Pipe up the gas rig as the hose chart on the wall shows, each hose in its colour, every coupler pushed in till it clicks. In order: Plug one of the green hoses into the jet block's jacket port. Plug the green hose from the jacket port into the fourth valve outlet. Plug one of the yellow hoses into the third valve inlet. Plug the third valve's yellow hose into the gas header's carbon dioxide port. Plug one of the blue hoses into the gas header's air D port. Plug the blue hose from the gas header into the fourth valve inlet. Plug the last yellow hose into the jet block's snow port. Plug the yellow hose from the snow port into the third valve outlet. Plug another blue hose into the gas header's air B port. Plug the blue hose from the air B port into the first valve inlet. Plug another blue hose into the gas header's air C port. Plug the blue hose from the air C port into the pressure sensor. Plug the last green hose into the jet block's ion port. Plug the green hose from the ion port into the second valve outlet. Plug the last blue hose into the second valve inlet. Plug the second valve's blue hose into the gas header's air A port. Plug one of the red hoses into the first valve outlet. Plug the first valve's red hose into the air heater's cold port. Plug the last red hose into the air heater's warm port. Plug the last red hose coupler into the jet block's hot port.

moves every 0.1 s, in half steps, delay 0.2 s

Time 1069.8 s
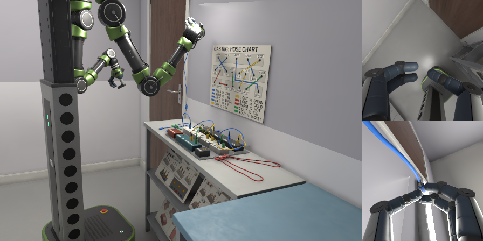C514 R513460685478450584416466457000t500491629i512511632m488499629e457546610 L384570748488594533590524464016t500517630i512484631m488484630e342556670

R541498433500512500500 B494506523
R539498437500512500500 B494506522
R536498442501512498500 B495505520
R534500447503510499500 B495504519
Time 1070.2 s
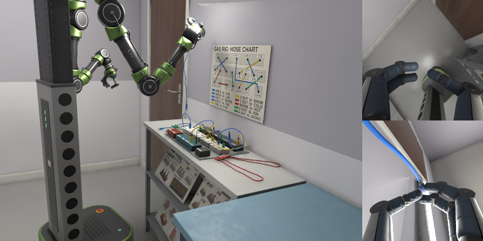C514 R513460684478450584416466457000t500491629i512511632m488499629e456546612 L372570750486594532592524470016t500517630i512484631m488484630e335556668

R530498450502508501500 B495504516
R527500455500508500500 B496504514
R522498462500506500500 B497504512
R517498471500506500500 B497503510
